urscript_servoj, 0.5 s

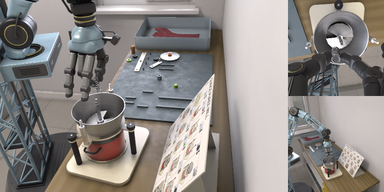R joints -5 27 -69 115 28 57 44, 399 -429 300, -2 -3 -100, -53 -85 3, 14, tips 0 -20 175, 30 100 175, 0 17 178, -30 95 176. Torso joints 485. Base. Camera 494 -1171 711, 6 83 -56, 99 -12 -7
servoj([-0.0811, 0.4634, -1.2029, 2.0017, 0.4835, 0.9998, 0.7752])
rq_move(232)
set_thumb([0.000, -0.020, 0.175])
set_index([0.030, 0.100, 0.175])
set_middle([0.000, 0.017, 0.178])
set_ring([-0.030, 0.095, 0.176])
set_torso([0.485])
set_base([0.000, 0.000, 0.0000])

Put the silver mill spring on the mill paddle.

servoj([-0.0100, 0.4881, -1.1644, 1.9873, 0.4999, 0.9851, 0.7167])
rq_move(254)
set_thumb([0.000, -0.011, 0.173])
set_index([0.030, 0.099, 0.175])
set_middle([0.000, 0.005, 0.173])
set_base([0.000, 0.000, 0.0002])
